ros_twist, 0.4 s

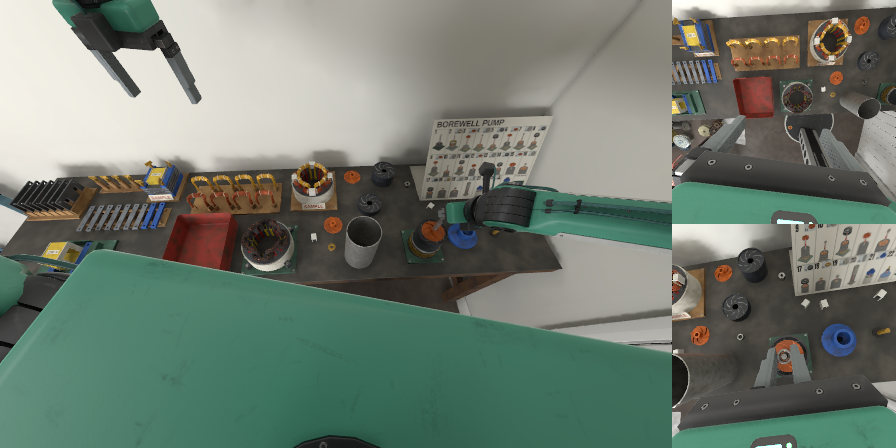R 511 -234 221, 49 14 -86, 27 -96 0, 20. L 460 385 526, 0 0 -100, 0 -100 0, 110. Base. Camera 120 12 749, 49 9 -86, 18 -98 0

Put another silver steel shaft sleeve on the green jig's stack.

right_twist: {linear: {x: -0.002, y: 0.000, z: -0.026}, angular: {x: 0.00, y: 0.00, z: 0.00}}
right_gripper: {position: 0.011}
left_twist: {linear: {x: 0.000, y: 0.000, z: 0.000}, angular: {x: 0.00, y: 0.00, z: 0.00}}
left_gripper: {position: 0.110}
cmd_vel: {linear: {x: 0.000, y: 0.000}, angular: {z: 0.000}}
